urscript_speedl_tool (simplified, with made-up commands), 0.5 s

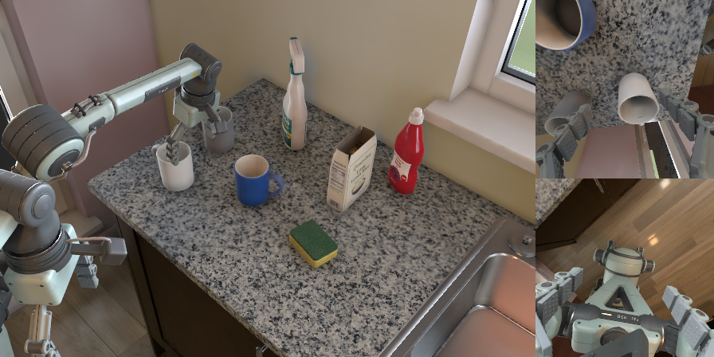R -255 638 379, 0 100 0, -7 0 -100, 116. L -166 777 902, -18 97 17, -64 2 -77, 101. Camera 1781, 0 70 72, 100 0 0

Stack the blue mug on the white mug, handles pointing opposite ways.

right: speedl(in_tool([0.000, 0.000, 0.000, 0.00, 0.00, 0.00]), a=5)
right: rq_move(0)
left: speedl(in_tool([0.185, -0.094, -0.042, -0.05, 0.39, -0.28]), a=5)
left: rq_move(33)
